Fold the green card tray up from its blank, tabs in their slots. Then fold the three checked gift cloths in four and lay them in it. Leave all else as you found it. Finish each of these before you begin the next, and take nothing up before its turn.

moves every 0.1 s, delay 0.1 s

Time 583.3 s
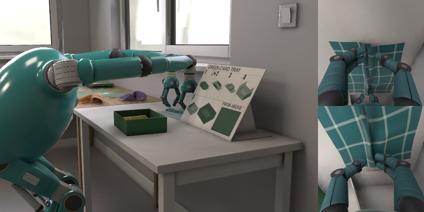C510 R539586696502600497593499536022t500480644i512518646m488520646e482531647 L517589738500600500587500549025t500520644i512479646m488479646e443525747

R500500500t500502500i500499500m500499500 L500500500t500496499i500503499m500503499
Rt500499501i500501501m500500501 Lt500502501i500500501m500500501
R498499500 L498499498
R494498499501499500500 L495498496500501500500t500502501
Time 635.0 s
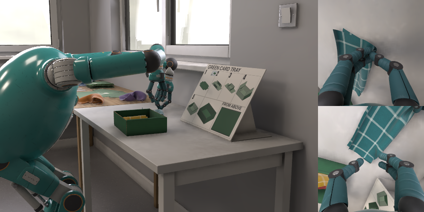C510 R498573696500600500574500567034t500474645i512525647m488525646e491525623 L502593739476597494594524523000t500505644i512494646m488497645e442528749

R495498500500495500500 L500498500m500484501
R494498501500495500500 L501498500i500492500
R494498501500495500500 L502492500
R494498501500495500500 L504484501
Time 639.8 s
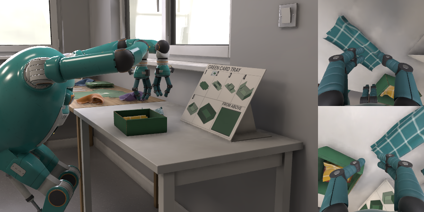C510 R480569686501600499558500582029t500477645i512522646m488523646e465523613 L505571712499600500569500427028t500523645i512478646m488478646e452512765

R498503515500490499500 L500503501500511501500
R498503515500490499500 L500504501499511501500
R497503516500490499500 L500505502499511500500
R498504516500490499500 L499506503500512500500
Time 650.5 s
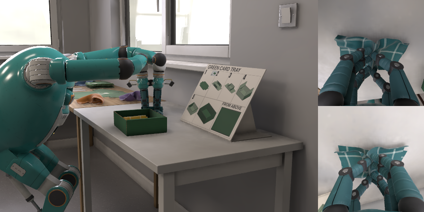C510 R483584715509600504498496600000t500493645i512507646m488505647e462533640 L497586715493600503502503400000t500508646i512495647m488496647e452521770

R501494500 L500494500
R500497500
L500499500
hold
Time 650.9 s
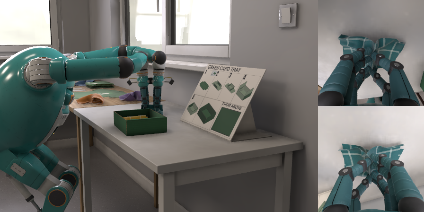C510 R483582715509600504498496600000t500493645i512507646m488505647e462532640 L497584715493600503502504400000t500508646i512495647m488496647e452520770

hold
R500496500 L500496500
R500492500 L500491500500500501500
R500489500500500499500 L500488500
R500488500 L500488500499500501500
R500486500 L500487500
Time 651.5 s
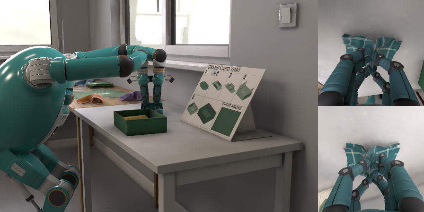C510 R483579715509599504498496600000t500493645i512507646m488505647e462530640 L497581715493600503502503400000t500508646i512495647m488496647e452519770

R500485500499500500500 L500486500
R500484500 L500484500
R500483500 L500482500
R500482499 L499481499499500500500
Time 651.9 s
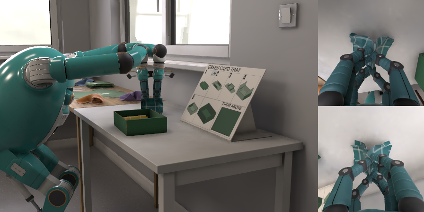C510 R483573715510599503498497600000t500493645i512507646m488505647e462527641 L497575715492600502502503400000t500508646i512495647m488496647e451516770

R500481499499500500500 L499481499
R500480499 L499481499
R499481499 L499482498
R499482497499500500500 L499482497499500500500
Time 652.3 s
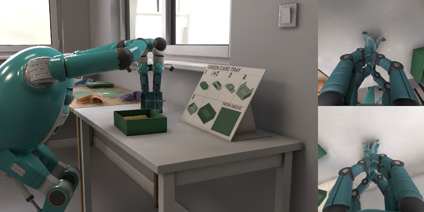C510 R483565715510599503498498600000t500493645i512507646m488505647e461522642 L497567715492600502502502400000t500508646i512495647m488496647e450513769

R499482496 L499482496
R497483493 L497483494
R496484490499500500500 L495484489
R495484486e500487487 L495484485
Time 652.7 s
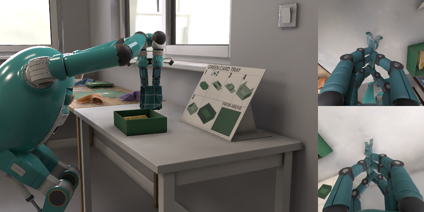C510 R482557713510600502498498600000t500493645i512507646m488505647e461518641 L496559713492600501502501400000t500508646i512495647m488496647e450510768

R494485484e500483484 L495485484499500500500
R494487483e500485482 L494487484
R495488484e499484482 L494488484
R496491484e499486483 L495491484
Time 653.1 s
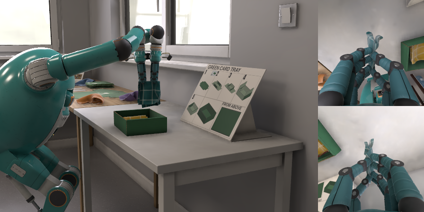C510 R480550706510599501498499600000t500493645i512507646m488505647e461512635 L494552707492600500502500400000t500508646i512495647m488496647e451508764

R496491484e499489483 L496492484
R496492484 L496492484
R496493484 L496493483
R496493484 L497494483e501493487
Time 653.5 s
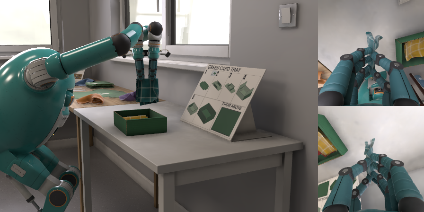C510 R478547699510599501498499600000t500493645i512507646m488505647e460507628 L492549700492600500502500400000t500508646i512495647m488496647e452506758

R497494484 L497494484
R497495484 L497495485
R497496485e498493485 L497496485
R498497486e496489485 L497497486
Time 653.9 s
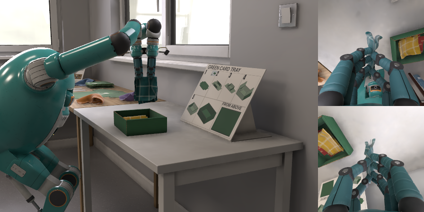C510 R476544692510599501498499600000t500493645i512507646m488505647e461507621 L490546693492600500502500400000t500508646i512495647m488496647e453503753

R498497487e496490487 L497497487
R498498488 L498498488
R498499490 L499499490
R499500494 L499500494
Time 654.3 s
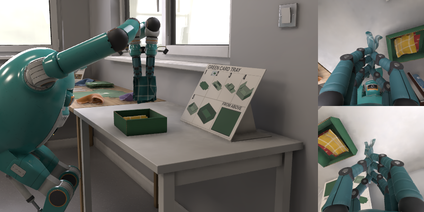C510 R475543687510600501498499600000t500493645i512507646m488505647e459503615 L489545687492600500502500400000t500508646i512495647m488496647e453502748

hold
hold
hold
hold
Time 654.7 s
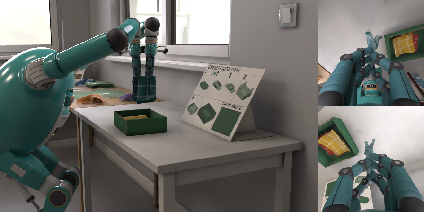C510 R475543685510600501498499600000t500493645i512507646m488505647e459503613 L489545685492600500502500400000t500508646i512495647m488496647e453502747

hold
hold
hold
hold
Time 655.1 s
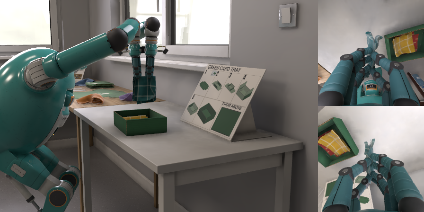C510 R475543685510600501498499600000t500493645i512507646m488505647e459503613 L489545685492600500502500400000t500508646i512495647m488496647e453502747

hold
hold
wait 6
B500498501
B499494503
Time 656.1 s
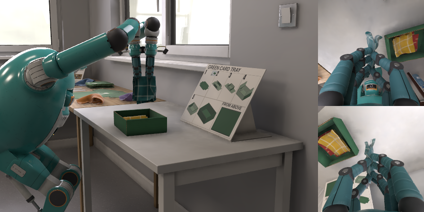C510 R475543685510600501498499600000t500493645i512507646m488505647e459503613 L489545685492600500502500400000t500508646i512495647m488496647e453502747

B499491505
B499487507
B498484508
B498481510
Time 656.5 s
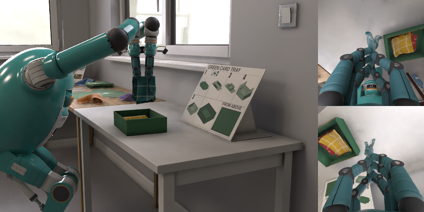C510 R474543683510600501496499600000t500493645i512507646m488505647e460503611 L488545683492600500504500400000t500508646i512495647m488496647e452502745

B498478512
B497475513
B497472514
B497470516
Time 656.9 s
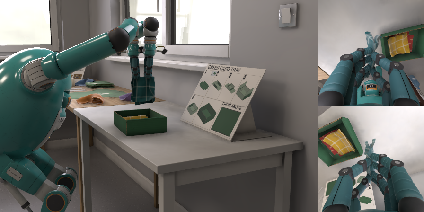C510 R473543677510600501493499600000t500493645i512507646m488505647e461503605 L487545678492600499507500400000t500508646i512495647m488496647e449502739

B497468518
B496466518
B496464519
B496463520
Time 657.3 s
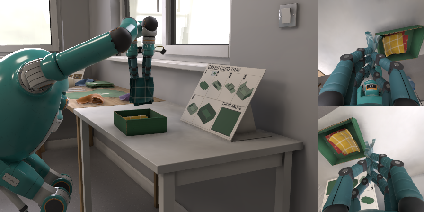C510 R472543669510600502488499599000t500493645i512507646m488505647e464503597 L486545671492600499513500401000t500508646i512495647m488496647e445502730

B496462520
B496461520
B497461521
B497460521
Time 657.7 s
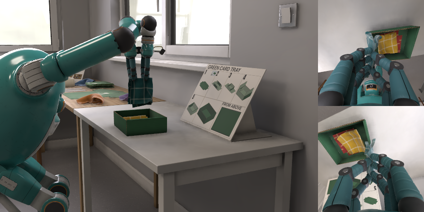C510 R472543659510600502482499598000t500493645i512507646m488505647e467503587 L485545662492600498519500402000t500508646i512495647m488496647e441502718

B496461521
B496462520
B496463520
B496463519
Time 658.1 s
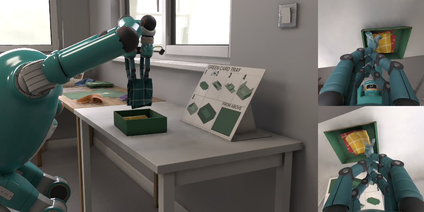C510 R472543650509600503475499597000t500493645i512507646m488505647e472503577 L485545653492600498525500403000t500508646i512495647m488496647e437502707

B496465519
B497467518
B497470516
B497472515
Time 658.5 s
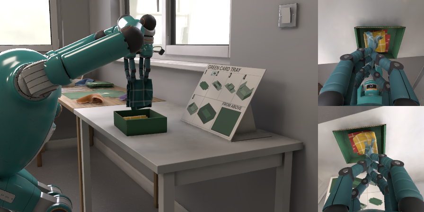C510 R472543641509600504470499595000t500493645i512507646m488505647e477503569 L485545645493600498530500405000t500508646i512495647m488496647e434502696

B497474514
B497477512
B498480510
B498483509
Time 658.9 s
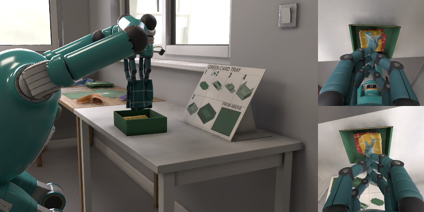C510 R473543635509600504466499594000t500493645i512507646m488505647e480503562 L486545639493600497534500406000t500508646i512496647m488496647e433502688

B499487507
B499490505
B499493504
hold
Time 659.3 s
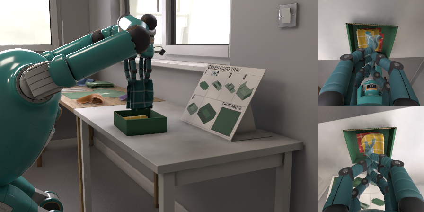C510 R473543632509600504464499593000t500493645i512507646m488505647e482503559 L486545637493600497536500407000t500508646i512496647m488496647e432502683

hold
hold
hold
hold
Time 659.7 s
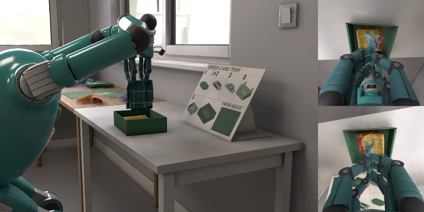C510 R473543632509600504464499593000t500493645i512507646m488505647e483503559 L486545637493600497536500407000t500508646i512496647m488496647e432502683

hold
hold
hold
hold
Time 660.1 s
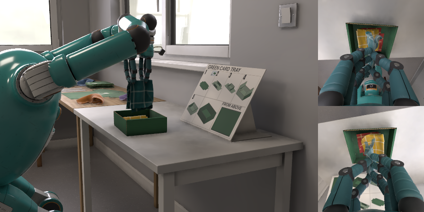C510 R473543632509600504464499593000t500493645i512507646m488505647e483503559 L486545637493600497536500407000t500508646i512496647m488496647e432502683

hold
hold
hold
hold
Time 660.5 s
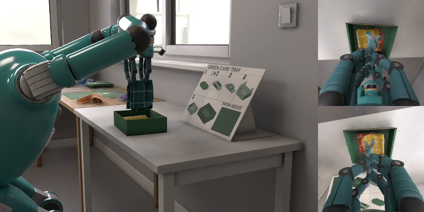C510 R473543632509600504464499593000t500493645i512507646m488505647e483503559 L486545637493600497536500407000t500508646i512496647m488496647e432502683

hold
hold
hold
hold
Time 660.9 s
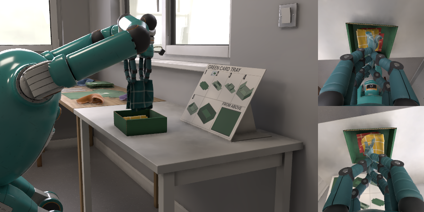C510 R473543632509600504464499593000t500493645i512507646m488505647e483503559 L486545637493600497536500407000t500508646i512496647m488496647e432502683

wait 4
R500504499 L500504499
R500508497499500500500 L500508497499500500500
R500510496498500499500 L500510496498500499500
R500511495498500499500 L500510496498500499500
